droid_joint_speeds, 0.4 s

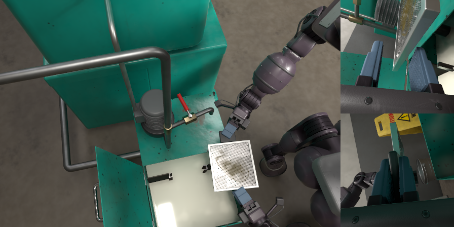R joints 11 42 -20 94 3 36 -74, 445 -268 462, 74 65 -14, -11 -8 -99, 10. L joints 88 28 -125 81 -93 -68 64, 464 -53 451, 32 -95 4, -11 -8 -99, 38. Torso joints 31. Camera 727 12 1427, -8 -39 -92, -98 22 0

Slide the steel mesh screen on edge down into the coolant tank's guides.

[-0.18, 0.02, 0.17, 0.41, -0.10, -0.52, -0.21, 1.00, -0.05, 0.29, -0.02, 0.24, -0.19, -0.05, -0.04, 0.60, 0.000]
